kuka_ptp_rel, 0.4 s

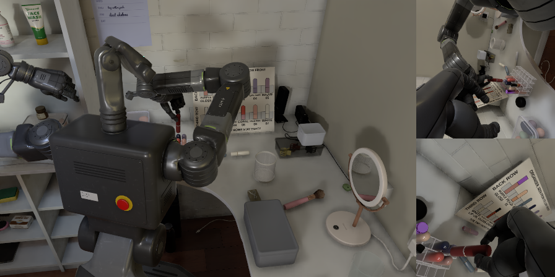R joints 117 10 -95 110 68 -107 89, 451 -13 201, 4 -37 -93, 100 0 5, 5, tips 15 33 125, 15 62 126, 7 45 63, -10 43 56, -22 42 51. L joints 125 108 -59 136 144 -79 -57, 240 284 350, 59 -10 -80, 4 99 -10, 20, tips 15 -22 125, 16 -71 126, 6 -43 74, -10 -40 66, -21 -39 59. Torso joints 189. Base. Camera -565 -414 862, 79 21 -58, 26 -97 -1

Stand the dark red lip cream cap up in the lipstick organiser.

R: PTP_REL {A1 4.00, A2 -5.53, A3 -4.71, A4 -1.96, A5 4.84, A6 3.18, A7 5.63}
R: GRIP(0.0)
R: SET_thumb({thumb_x -1.0, thumb_y -1.7, thumb_z 0.2})
L: PTP_REL {A1 -0.03, A2 -0.04, A3 0.00, A4 0.10, A5 -0.05, A6 0.08, A7 0.08}
L: GRIP(20.1)
